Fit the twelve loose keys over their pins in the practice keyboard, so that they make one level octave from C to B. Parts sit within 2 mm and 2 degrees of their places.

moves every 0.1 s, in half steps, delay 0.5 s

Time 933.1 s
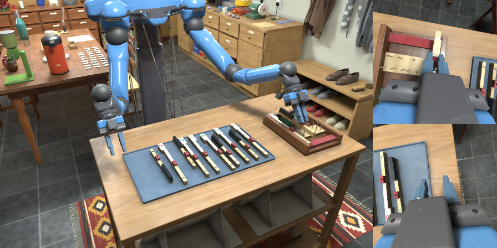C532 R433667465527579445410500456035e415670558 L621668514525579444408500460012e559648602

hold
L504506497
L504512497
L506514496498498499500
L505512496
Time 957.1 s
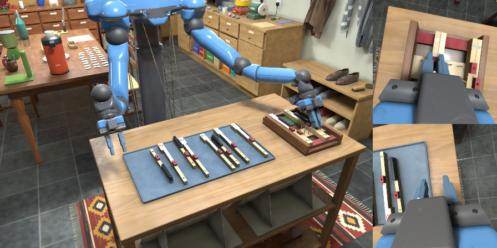C532 R433667465527579445410500456035e415670558 L643680524526579444409501460012e570640607

L505478494
L503470495
L486474493
L463484490500500500516
L438494486
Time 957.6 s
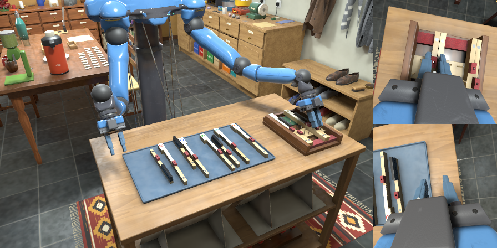C532 R433667465527579445410500456035e415670558 L643679524526579444409501460018e570640607

L418500480
L409504480
L405506479501500503500
L407506479
L407506479
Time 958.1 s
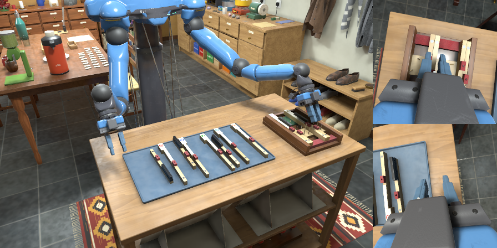C532 R433667465527579445410500456035e415670558 L637671523526579444409501460018e565646607

L407506479
L406506481
L406510481
L407516479
L407522479
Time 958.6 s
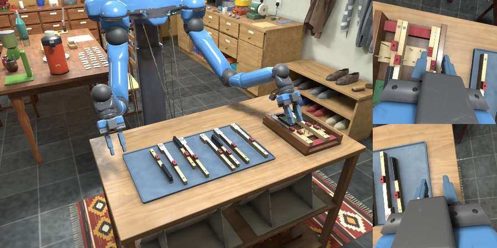C532 R433667465527579445410500456035e415670558 L611671519525579444409501459034e550659607

L409526480499500502500
L425524484
L447520489
L472512493
hold
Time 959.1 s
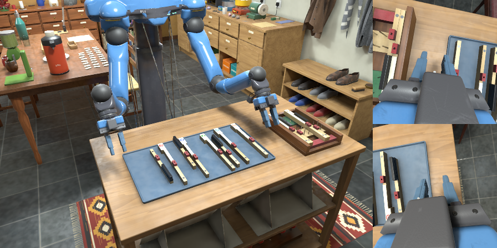C532 R433667465527579445410500456035e415670558 L584673514525579444409501459034e536667607

L502506496
hold
hold
L502512496
L501524498502498501500
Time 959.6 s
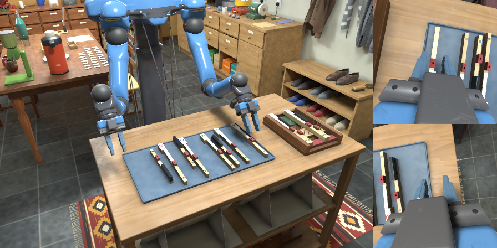C532 R433667465527579445410500456035e415670558 L569677512525579443409500459034e530670608

L501536498
L501544498
L501540498
L502530496
L502518496
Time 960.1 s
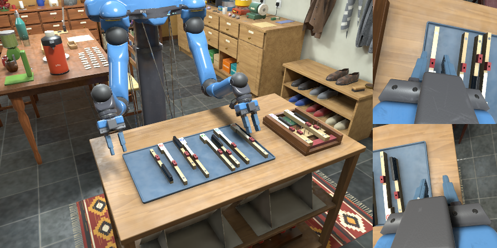C532 R433667465527579445410500456035e415670558 L569678512525579444409500459034e529671609

hold
hold
L502502496500498500466
hold
hold
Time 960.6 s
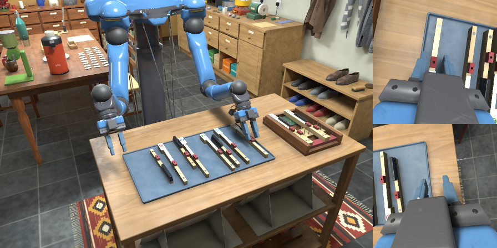C532 R433667465527579445410500456035e415670558 L569687512525579444409500459034e528673611

hold
hold
hold
hold
hold
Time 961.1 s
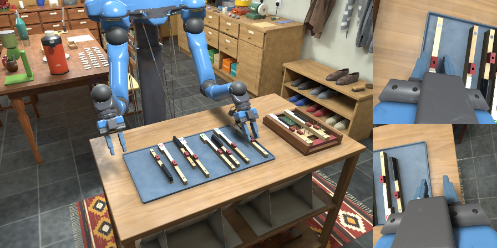C532 R433667465527579445410500456035e415670558 L569687512526579444409500458034e528673611

L501498498
L501486498
L502468496
L502452496
L509446500
L531442505
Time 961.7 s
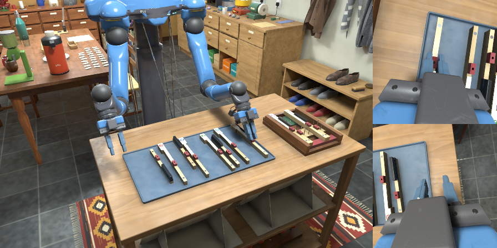C532 R433667465527579445410500456035e415670558 L569687512526579444409500458013e528673611

L554448512
L577460517500502500500
L592476522
L597492525
L598500523
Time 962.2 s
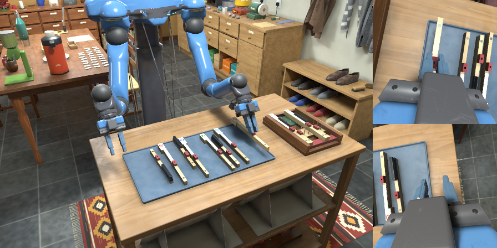C532 R433667465527579445410500456035e415670558 L570675513526579445409500458013e531669607

L596502522
L595502524501500498500
L595504524
L597504525
L598506523
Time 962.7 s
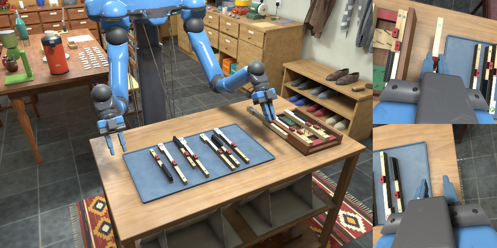C532 R433667465527579445410500455035e415670558 L590667518525579444409500459013e542664606

L597510525500500500500
L595514524
L588514520
L569512515
L546508508
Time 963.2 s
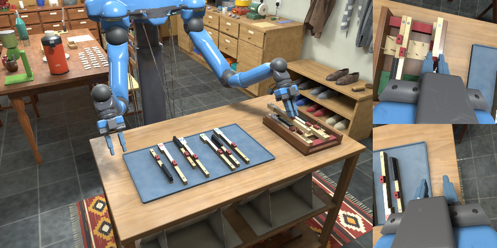C532 R433667465527579445410500456035e415670558 L620667527525579445409500459013e558655609

L521504502
L506504496500502500500
hold
hold
hold
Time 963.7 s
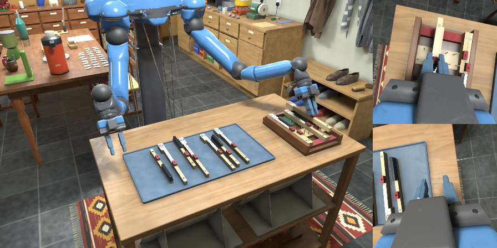C532 R433667465527579445410500455035e415670558 L642669533525579444409500459013e569646612

L504508497
L504510497
L505510496498498499500
L505510496
L505512496
L504514497
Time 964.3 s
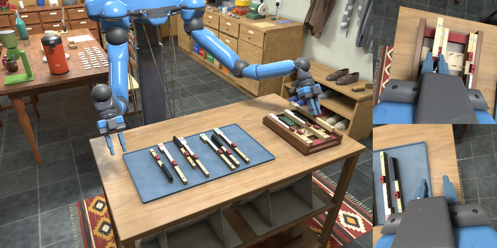C532 R433667465527579445410500456035e415670558 L643670533525579444408500460013e570646612

L504516497
L504516497
L504514497
L504514497
L502516496
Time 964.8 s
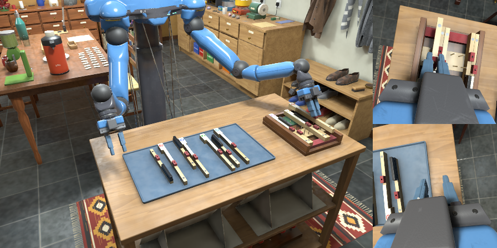C532 R433667465527579445410500456035e415670558 L643672533525579444409500459013e569647612

L503516495
L503514495
L503512495
L503514495
L503514495
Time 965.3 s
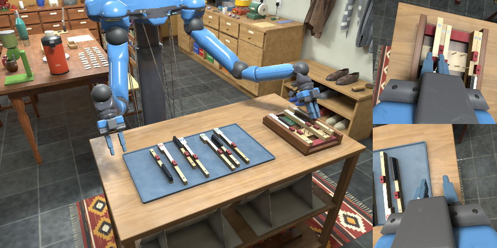C532 R433667465527579445410500456035e415670558 L643675533526579444409500459013e569648613

L502514496
L502512496
L503510495
hold
hold
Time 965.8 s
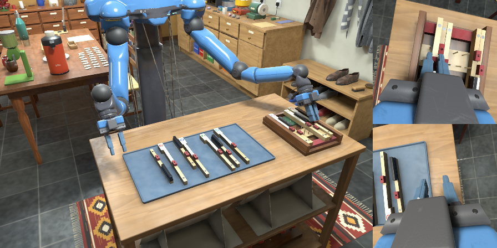C532 R433667465527579445410500456035e415670558 L643678533525579444409500459013e568649613

L504504497502500501510
L504504497502500501506
L503504495500500500500
hold
hold
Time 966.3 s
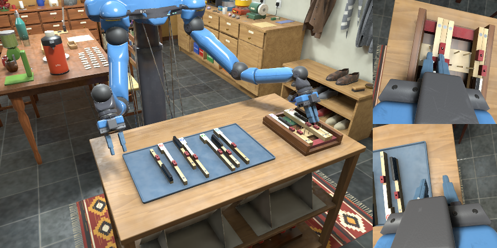C532 R433667465527579445410500455035e415670558 L643680533526579444409500459013e568649613

L504498497
L504488497
L505476496
L503468495
L486472488
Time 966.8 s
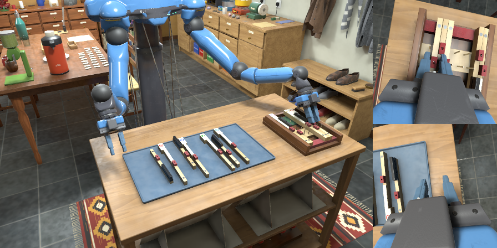C532 R433667465527579445410500456035e415670558 L643680533525579444409501459019e568649613

L464482479500500500503
L439494469
L421502462
L414504458
L412504457
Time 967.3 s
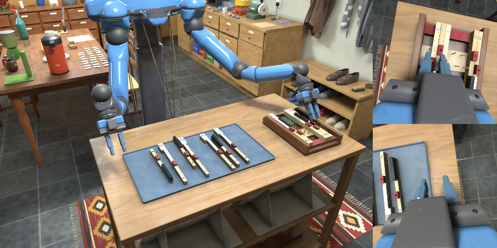C532 R433667465527579445410500456035e415670558 L642673533526579444409500459019e568648612

L412504457
L411506459
L411504459
L410506456
L410504456
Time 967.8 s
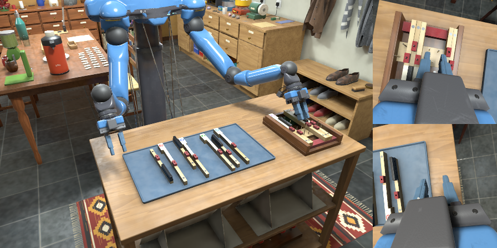C532 R433667465527579445410500456035e415670558 L622671524526579444409501459022e556657608

L411504459
L412504457
L412504457
L411504459
L409504458
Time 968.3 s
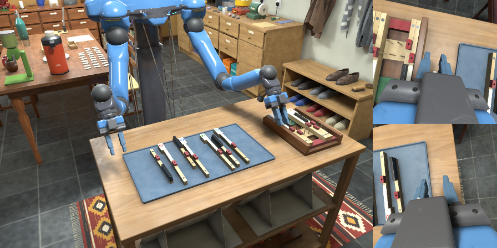C532 R433667465527579445410500456035e415670558 L596671513526579444409501459022e543662604

L409510458
L410516456
L410524456
L412526457
L428524465
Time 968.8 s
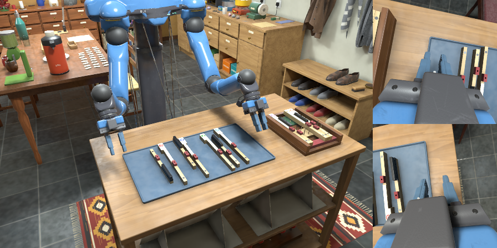C532 R433667465527579445410500456035e415670558 L571671503526579444409501459022e531662599

L450518475
L473514486
L492508494
hold
hold
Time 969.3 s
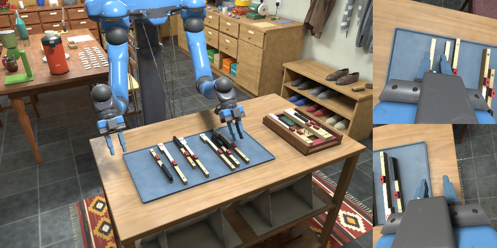C532 R433667465527579445410500456035e415670558 L546676492526579444409501459022e519661595

L502514496
L500526496501500503500
L501538494
L503544495
L502538496
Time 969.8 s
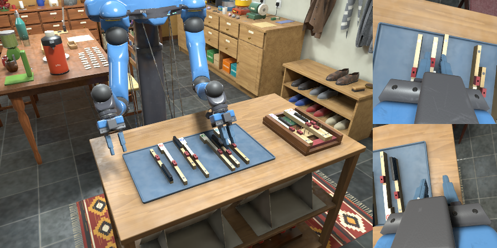C532 R433667465527579445410500456035e415670558 L540677490526579444409500459022e517661595

L502526496
L502516496
hold
hold
L500504496500498500478
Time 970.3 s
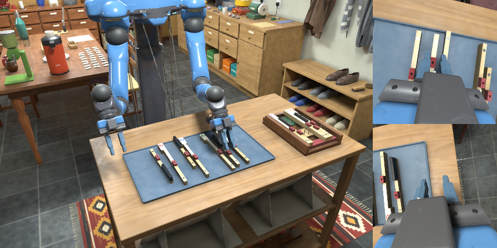C532 R433667465527579445410500456035e415670558 L540685490525579444409500459022e517663596

hold
hold
hold
L502502496
L502488496
